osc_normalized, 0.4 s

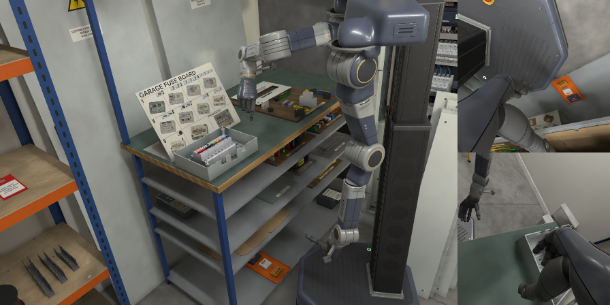R 431 -150 977, 6 1 -100, -13 99 0, 38, tips 15 10 125, 15 83 125, 6 44 74, -10 41 65, -21 39 59. L 171 92 513, 72 -58 -38, 49 6 87, 96, tips 15 12 123, 21 -106 124, 4 -106 125, -13 -107 122, -28 -104 102. Base. Camera 162 1231 1616, 23 -84 -50, -97 -21 -10

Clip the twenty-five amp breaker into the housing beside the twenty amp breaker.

[-0.174, -0.252, 0.004, 0.003, 0.011, -0.453, 0.20, 0.000, 0.000, 0.000, 0.000, 0.000, 0.000, 0.000, 0.000, 0.000, 0.000, 0.000, 0.000, 0.000, 0.000, 0.000, 0.000, 0.000, 0.000, 0.000, 0.000, 0.000, -1.00, 0.000, 0.000, 0.000, 0.000, 0.000, 0.000, 0.000, 0.000, 0.000, 0.000, 0.000, 0.000, 0.000, 0.000, 0.000, 0.000, 0.000, 0.000]
